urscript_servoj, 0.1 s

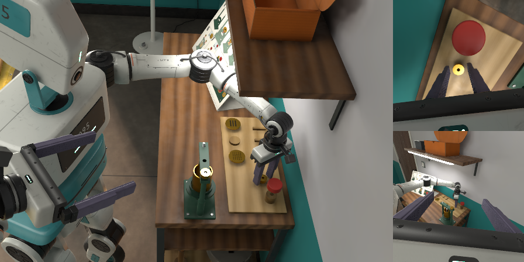R joints 73 55 4 122 -64 86 19, 330 -170 535, 46 85 -27, 87 -49 -7, 128. L joints 87 37 -99 58 -86 80 -14, 592 321 32, 0 0 -100, -58 -82 1, 46. Torso joints 393. Base. Camera 624 -578 1154, -21 65 -73, 93 37 7
servoj([1.2656, 0.9654, 0.0641, 2.1329, -1.1196, 1.5047, 0.3370]) # right
rq_move(0) # right
servoj([1.5240, 0.6400, -1.7288, 1.0125, -1.4990, 1.3952, -0.2478]) # left
rq_move(163) # left
set_torso([0.393])
set_base([0.000, 0.000, 0.0000])

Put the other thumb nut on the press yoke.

servoj([1.5210, 0.6401, -1.7295, 1.0130, -1.5008, 1.3900, -0.2479]) # left
rq_move(243) # left
set_base([0.000, 0.000, 0.0001])
